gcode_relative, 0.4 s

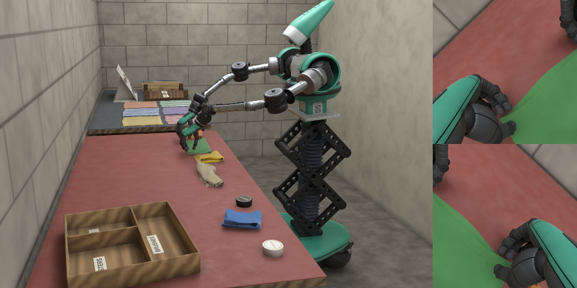R 651 -83 31, -6 8 -100, 97 25 -4, 16, tips 15 32 124, 21 62 125, 4 62 125, -12 63 122, -28 64 110. L 649 113 31, -6 -8 -100, -97 23 4, 17, tips 15 -31 124, 21 -63 125, 4 -63 125, -13 -63 122, -28 -65 109. Base. Camera 847 2155 641, -15 -95 -28, -99 16 0

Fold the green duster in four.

T1 G91 G1 X9.6 Y1.0 Z-0.9 A0.4 B-1.8 C0.1 S38.1
T1 M100 (thumb) 0.0 -14.8 -0.2
T1 M100 (index) 0.1 13.2 0.0
T1 M100 (middle) 0.0 14.6 0.0
T1 M100 (ring) 0.0 13.6 0.0
T1 M100 (little) -0.1 14.2 0.1
T2 G91 G1 X9.9 Y-1.4 Z-0.7 A-0.2 B-1.8 C-0.1 S39.0
T2 M100 (thumb) -0.1 13.4 0.0
T2 M100 (index) 0.0 -14.4 0.0
T2 M100 (middle) 0.0 -14.1 -0.1
T2 M100 (ring) -0.3 -13.5 0.0
T2 M100 (little) -0.2 -14.0 0.1
